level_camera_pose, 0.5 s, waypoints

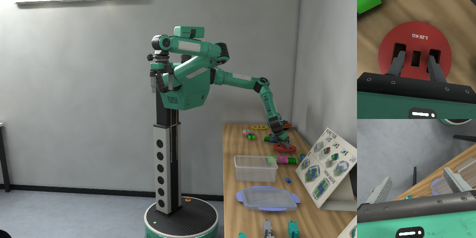R -77 178 1381, -1 100 0, 61 0 79, 110. L 718 659 1929, 44 87 21, 42 0 -91, 48. Base. Camera 692, 0 23 97, 100 2 0
R481545595499600500561500579110 L680665732544587521542500409048 B500500500

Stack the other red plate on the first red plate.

R480545595500600500561500579110 L684639747543587526552500415034
